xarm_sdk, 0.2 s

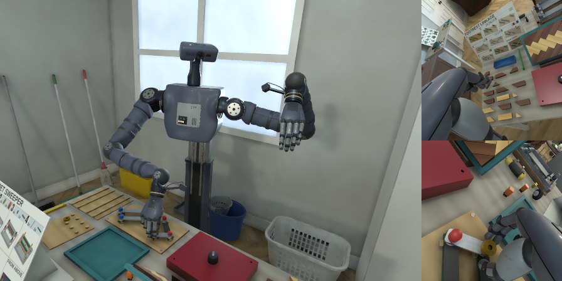R 486 8 43, 0 0 -100, 99 10 0, 31, tips 14 24 124, 24 70 126, 6 70 125, -10 40 66, -22 39 59. L 408 454 470, 0 0 -100, -100 0 0, 96, tips 15 12 123, 21 -106 124, 4 -106 125, -13 -107 122, -28 -104 102. Base. Camera 1260 415 718, -92 -24 -30, -27 96 6
right.set_servo_cartesian([486.1, 7.9, 43.0, -179.9, 0.1, 95.8])
right.set_gripper_position(276)
right.move_thumb(14.4, 23.6, 124.4)
right.move_index(23.7, 69.8, 125.6)
right.move_middle(6.0, 69.7, 125.4)
right.move_ring(-9.9, 40.2, 65.9)
right.move_little(-21.6, 39.3, 59.3)
left.set_servo_cartesian([407.5, 454.4, 470.0, 180.0, -0.1, -90.0])
left.set_gripper_position(850)
left.move_thumb(15.0, 12.0, 123.1)
left.move_index(21.1, -105.7, 124.2)
left.move_middle(4.0, -106.2, 125.3)
left.move_ring(-12.6, -106.9, 121.5)
left.move_little(-28.2, -104.4, 102.2)
base.move(0.0, 0.0, 0.0)

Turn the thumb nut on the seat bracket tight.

right.set_servo_cartesian([486.7, 6.1, 42.9, -179.8, 0.1, 121.8])
right.set_gripper_position(277)
right.move_thumb(14.5, 23.6, 124.4)
right.move_index(23.7, 69.6, 125.6)
right.move_middle(6.0, 69.6, 125.4)
right.move_ring(-9.9, 40.1, 65.6)
right.move_little(-21.3, 39.2, 58.7)
left.set_servo_cartesian([407.9, 453.7, 470.2, 180.0, 0.0, -90.0])
